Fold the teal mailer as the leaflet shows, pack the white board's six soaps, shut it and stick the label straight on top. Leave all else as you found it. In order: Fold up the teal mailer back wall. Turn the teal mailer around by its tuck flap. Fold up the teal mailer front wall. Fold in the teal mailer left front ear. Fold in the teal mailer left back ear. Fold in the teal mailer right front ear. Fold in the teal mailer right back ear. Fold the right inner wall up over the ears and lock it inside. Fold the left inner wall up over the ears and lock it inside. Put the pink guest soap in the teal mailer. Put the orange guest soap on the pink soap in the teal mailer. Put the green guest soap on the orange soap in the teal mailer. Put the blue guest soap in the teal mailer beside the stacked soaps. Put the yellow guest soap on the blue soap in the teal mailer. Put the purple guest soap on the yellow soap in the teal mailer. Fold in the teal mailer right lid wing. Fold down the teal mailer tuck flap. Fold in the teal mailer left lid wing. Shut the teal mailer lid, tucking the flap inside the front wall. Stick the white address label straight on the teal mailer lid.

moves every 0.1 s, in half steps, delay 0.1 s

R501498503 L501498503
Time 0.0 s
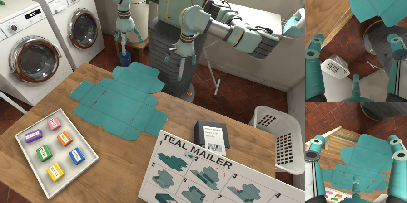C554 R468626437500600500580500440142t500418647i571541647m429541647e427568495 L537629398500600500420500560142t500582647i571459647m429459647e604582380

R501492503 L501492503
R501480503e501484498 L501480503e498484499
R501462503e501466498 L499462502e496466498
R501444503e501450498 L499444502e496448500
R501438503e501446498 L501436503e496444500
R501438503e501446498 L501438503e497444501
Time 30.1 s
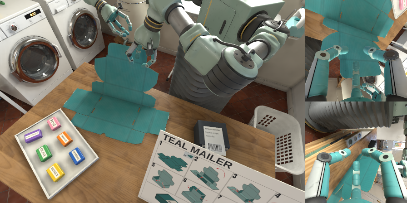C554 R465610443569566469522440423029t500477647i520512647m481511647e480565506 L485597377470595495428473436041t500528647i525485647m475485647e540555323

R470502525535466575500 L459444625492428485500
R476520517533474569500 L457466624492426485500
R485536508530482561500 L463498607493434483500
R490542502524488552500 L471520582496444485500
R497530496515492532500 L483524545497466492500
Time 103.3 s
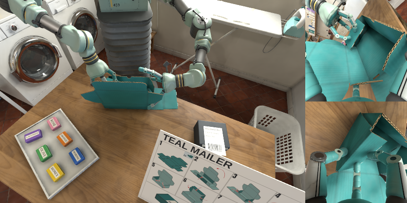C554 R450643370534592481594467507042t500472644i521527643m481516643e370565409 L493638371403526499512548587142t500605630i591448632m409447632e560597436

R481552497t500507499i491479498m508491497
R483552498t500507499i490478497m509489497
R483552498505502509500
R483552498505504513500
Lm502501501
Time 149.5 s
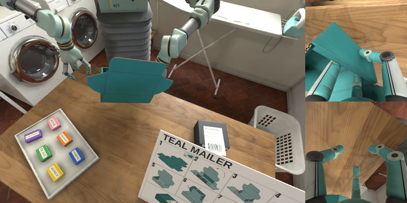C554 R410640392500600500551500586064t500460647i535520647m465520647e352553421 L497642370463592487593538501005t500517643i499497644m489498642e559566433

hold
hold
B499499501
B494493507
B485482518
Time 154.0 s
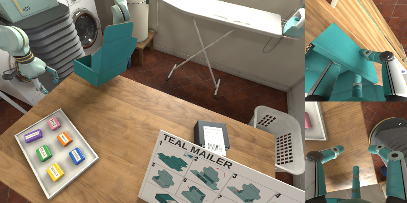C554 R379640366500600500468500595064t500460647i535520647m465520647e318553341 L452642416485592463560538571005t500517644i498497644m489498642e446566504

B505443543
B506439547
B506436549
B506435550
B506436549
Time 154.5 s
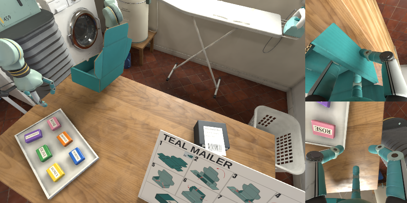C554 R384640350500600500454500589064t500460647i535520647m465520647e327553319 L448642411491592461548538579005t500517644i498497644m489498642e431567498

B506438548
B506441545
B505446541
B504453535
B503462530
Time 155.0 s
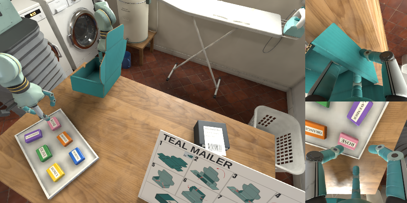C554 R391640333500600500440500580064t500460647i535520647m465520647e341553293 L445642404497592460535538586005t500517644i498497644m489498642e413567487

B502471523
B501480516
B501490508
hold
hold
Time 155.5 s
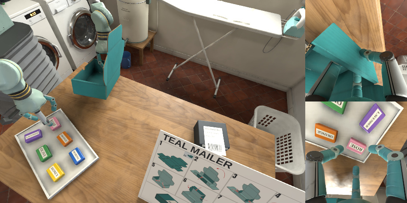C554 R395640328500600500435500576064t500460647i535520647m465520647e349553283 L444642402500592460529538588005t500517644i498497644m489498642e406567482

hold
hold
hold
hold
hold
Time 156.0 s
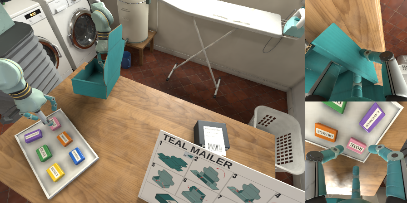C554 R395640328500600500435500576064t500460647i535520647m465520647e348553283 L444642402500592460529538588005t500517644i498497644m489498642e406566482

hold
L496506500509504495500
L493514496518510491500t500487494i479516480m521508487
L488522492524514487500t500489495i482514483m519506489
L489522490525514485500t500491496i484513485m517505491
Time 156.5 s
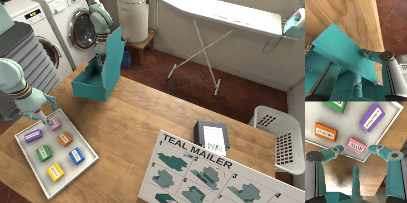C554 R395640328500600500435500576064t500460647i535520647m465520647e348553283 L444645402502595468535529589005t500517644i499497644m489498643e407565478

L488524492525514485500t500492497i485512487m515504492
R497502501 L490522493524512487500t500493497i486512488m514504493
R498522499500496500500e508530497 L491524496520510490500t500494497i487511488m513503493
R499546497500494500500e510548494 L492524498514508494500i487511489m513503494
R502558496500492500500 L496526500t500494498m512503494
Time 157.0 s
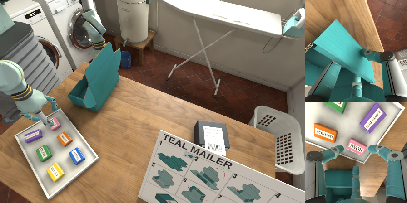C554 R395643328500600500434500575064t500460647i535520647m465520647e349557282 L442650401509598484545511589005t500518644i500497645m489497643e408562467

R501556498 L497524501t500495498i489508492m510503495
R499548502 L496516503t500498500i496503498m503501499
R496540503t500504500i496498500m504498500 Lt500501500i501499500m499499500
R496526503t500505500m505498500 L496498503t500502500i502499500m498499500
Rt500505500i496498500m505498500 Lt500503500i503499500m498498500
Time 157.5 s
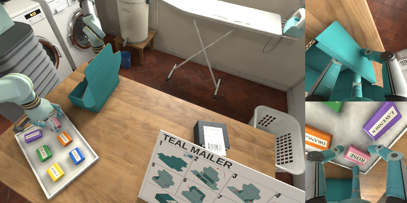C554 R395654327500600500432500574058t500463647i532519647m468519647e351564282 L442654401509598485545510589009t500520645i501496646m487496644e408564466

Rt500505500i496497500m505497500 L499494502t500504500i504499500m497498500
R499496502t500505500i496497500m504497500 L498484504t500511501i518492500m492494501
Rt500505500i496498500m504497500 L498456504501500498500i523490500m492493502
Rt500505500i496498500m505497500 L496428505t500505501i518492501m493493502
Rt500505500i496498500m505497500 L496410505t500499501
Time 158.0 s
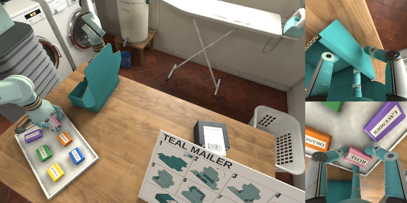C554 R396655327500600500432500574045t500470647i527515647m474515647e351564282 L442648401509598485546509589036t500530646i520487646m479489645e407560467

Rt500505500i496498500m505497500 L495408511497498501500t500497501m498497501
Rt500503499i496498499m504498498 L494424535493496501500
Rt500508497i490494496m511494495 L491442564486492502500
Rt500512495i484491493m517491492 L488460592479488501500
Rt500513495i483490492m517490492 L488468607474486503500m499500500
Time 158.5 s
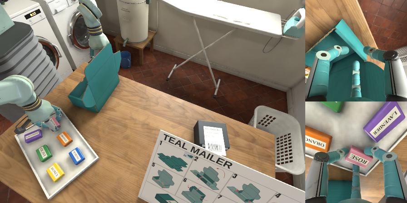C554 R395655327500600500432500574040t500473646i525514646m476514646e351564282 L441633410510597479542516590038t500527647i523486646m477487646e404552481

Rt500512495i483491493m516491493 L486474616474484503500
L485478608476484504500
L488484574484490501500
hold
L496496507
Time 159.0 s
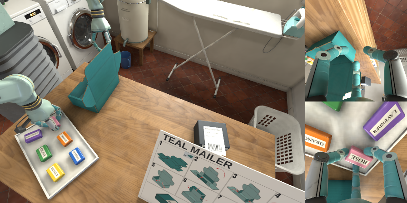C554 R395655328500600500432500574039t500474646i525514646m476514646e351564282 L439629429511593465533530590039t500527647i523486646m476487646e396554505

hold
L498498499
Le504496493
hold
R497488501
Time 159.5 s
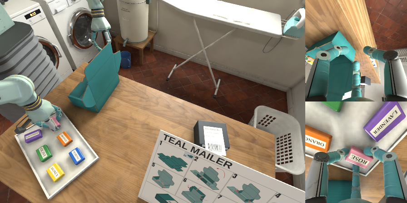C554 R396655327500600500432500574039t500474646i525514646m476514646e351564282 L439628429511593465533530590039t500527647i523486646m476487646e395554506

R497472501
R509446513500512500500
R525420535500532500500
R548406566500550500500
R563410593500558500500
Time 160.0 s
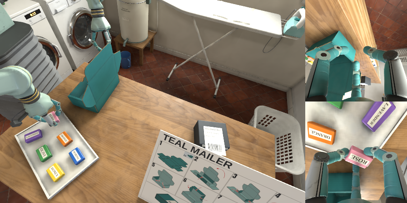C554 R400643332500600500445500583039t500474646i525514646m476514646e353558285 L439629428511593465533530590039t500527647i523486646m476487646e395554506

R574424616500558500500e588466594
R577440629500556500500e593472610
R579452634500554500500
R580464637500552500500
R579476639500552500500
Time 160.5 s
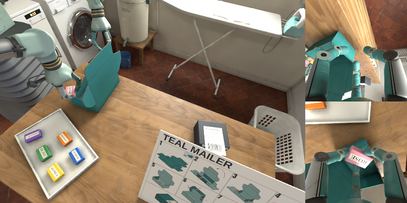C554 R416631356500600499481500598039t500474646i525514646m476514646e369553303 L439629429511593465533530590039t500527647i523486646m476487646e395554506

R579490639501554498500
R574506632501558498500
R565528617501566498500
R550534585501558498500i483492493m517492493
R527524544501536498500
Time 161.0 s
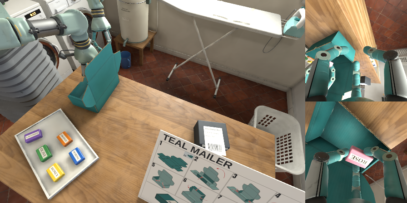C554 R434633387499600500529501596039t500474646i525514646m476514646e387559337 L439629429511593465533530590039t500527647i523486646m476487646e395554506

hold
hold
R495498496501500498500
hold
hold
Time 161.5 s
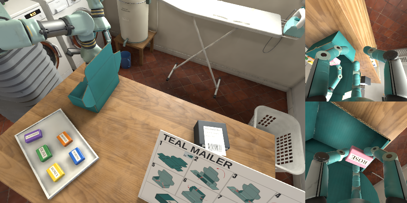C554 R436634389500600500535500593039t500474646i525514646m476514646e387560339 L439629429511593465533530590039t500527647i523486646m476487646e395554506

hold
hold
hold
R496498494
R496498494
hold
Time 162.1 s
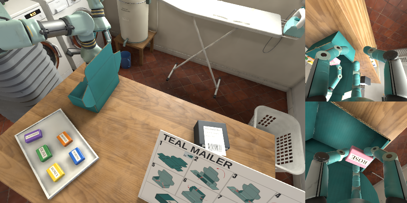C554 R436634389500600500535500594039t500474646i525514646m476514646e387560339 L439629429511593465533530590039t500527647i523486646m476487646e395554506

hold
hold
R496522498
R497548501
R496570503
R498572504
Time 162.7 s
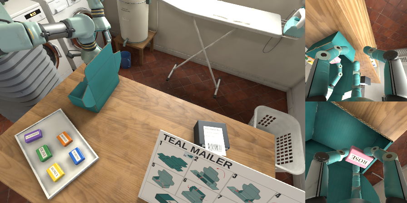C554 R436640388500600500535500594039t500474646i525514646m476514646e388565339 L439629429511593465533530590039t500527647i523486646m476487646e395554506

R499568502
R497562501
R497550501
R496536500t500508497i487494495m513494495
R496520498t500503499i495498499m505498499
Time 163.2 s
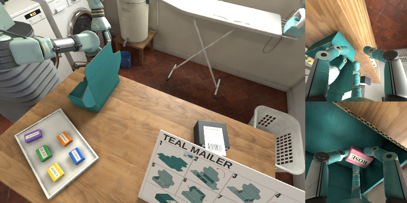C554 R436654389500600500535500594039t500474646i525514646m476514646e389574341 L439629429511593465533530590039t500527647i523486646m476487646e395554506

Rt500499500i501500500m499500500
Rt500498500i502501500m498501500
Rt500497500i502501500m498501500
Rt500496500i503502500m497502500
Rt500494500i504503500m496502500
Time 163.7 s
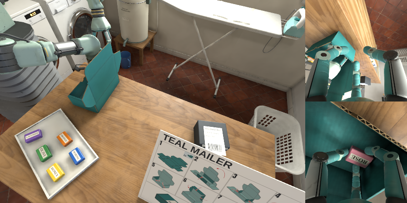C554 R436656389500600500535500594045t500471646i527516647m473515647e389575341 L439629429511593465533530590039t500527647i523486646m476487646e395554506

Ri503502500
hold
Rm499501500
R498492499
R498462499
R498430499
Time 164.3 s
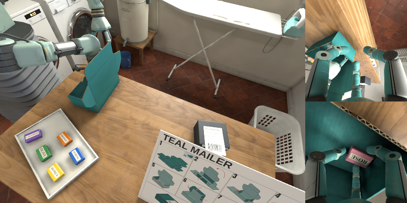C554 R436656389500600500535500594054t500465646i531518647m470517647e389575341 L439629429511593465533530590039t500527647i523486646m476487646e395554506

R496404498
R492398494500496500500t500495501i504502500m496502500
R477400473500482500500
R461408443500466500500t500495500m496502500
R450426402500454500500t500498500
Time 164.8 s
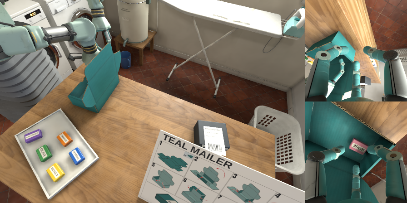C554 R435638388500600500532500595060t500462647i533519647m467519647e387562338 L439629429511593465533530589039t500527647i523486646m476487646e395554506

R446446373500450500500
R451466354500450500500
R456482349499452502500
R459494347499454502500
R463504348499454502500
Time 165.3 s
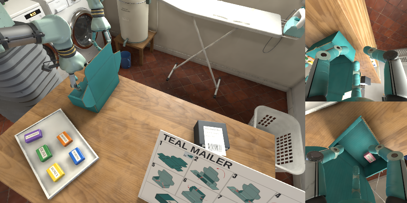C554 R423626358501600500493500600064t500460647i534520647m465520647e372552307 L439629429511593465533530589039t500527647i523486646m476487646e395554506

R466516347499452502500
R467526348499448502500e431512417
R469538349500442500500e434520425
R472548357500438500500
R477562379498432499500
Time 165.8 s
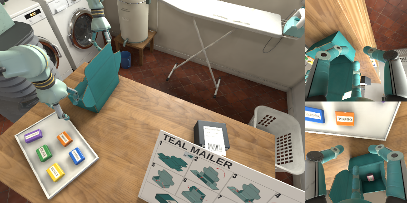C554 R416632325500600501455500589064t500460647i534520647m465520647e356555288 L439629429511593465533530590039t500527647i523486646m476487646e395554506

R480568408498432499500
R489550446498450499500
R494524477
hold
hold
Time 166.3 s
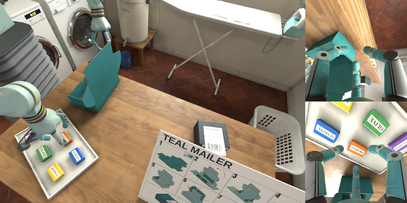C554 R413643309500600500426500567064t500460647i534520647m465520647e351560283 L439629429511593465533530590039t500527647i523486646m476487646e395554506

hold
hold
hold
R501496503
R500496504
hold
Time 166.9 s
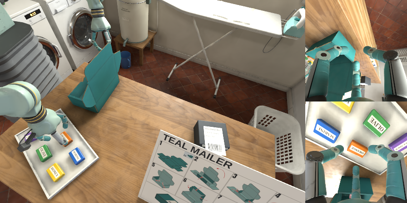C554 R413643309500600500426500567064t500460647i534520647m465520647e351560283 L439629429511593465533530590039t500527647i523486646m476487646e395554506

hold
hold
R496518503
R496538503
R496548503
R497544501
